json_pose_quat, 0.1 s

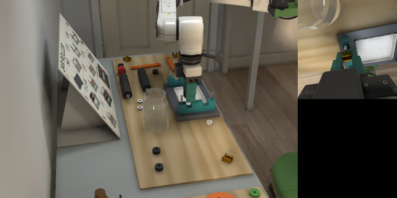R 680 166 88, 0 0 -100, 9 -100 0, 24. Base. Camera 884 1283 796, -6 -84 -54, -100 8 -3
{"arm": {"position": [0.680, 0.166, 0.088], "rotation": [0.000, 0.999, 0.043, 0.000], "gripper": 0.024}, "base": [0.000, 0.000, 0.000]}

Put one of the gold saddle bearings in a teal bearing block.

{"arm": {"position": [0.680, 0.166, 0.082], "rotation": [0.000, 0.999, 0.039, 0.000], "gripper": 0.016}}
